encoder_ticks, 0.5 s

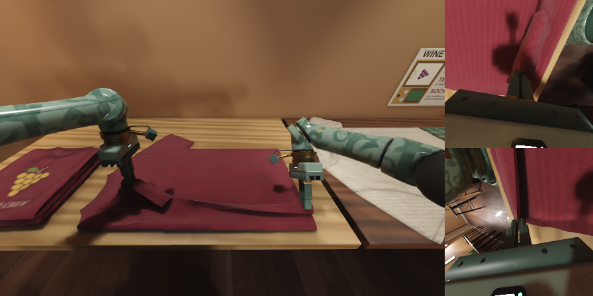R joints 101 29 -102 62 -122 145 -113, 510 -241 47, -65 -1 -76, 76 0 -65, 4. L joints 117 42 -107 82 141 -110 -17, 563 275 99, -16 0 -99, -99 0 16, 3. Torso joints 212. Base. Head 0 36. Camera 210 0 461, 81 0 -58, 0 -100 0
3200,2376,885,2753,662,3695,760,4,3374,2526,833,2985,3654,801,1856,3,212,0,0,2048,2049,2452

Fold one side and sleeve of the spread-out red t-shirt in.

3197,2326,836,2655,671,3718,681,0,3284,2400,835,2723,3710,740,1756,0,212,0,0,2048,2049,2453
